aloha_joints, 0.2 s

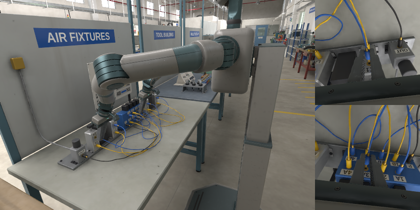R joints 78 21 -104 95 -125 69 -96, 670 -52 934, 35 1 -94, 0 100 1, 13. L joints 89 53 -121 98 -117 46 -120, 671 381 933, 36 0 -93, 0 100 0, 13. Torso joints 859. Base. Camera -47 1017 1448, 44 -83 -35, -89 -45 -5
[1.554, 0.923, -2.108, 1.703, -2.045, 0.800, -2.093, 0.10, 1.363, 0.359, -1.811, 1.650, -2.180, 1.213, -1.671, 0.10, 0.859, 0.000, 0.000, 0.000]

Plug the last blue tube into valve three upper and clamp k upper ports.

[1.554, 0.911, -2.104, 1.677, -2.025, 0.795, -2.114, 0.00, 1.364, 0.354, -1.809, 1.621, -2.169, 1.201, -1.693, 0.00, 0.859, 0.000, 0.000, 0.000]
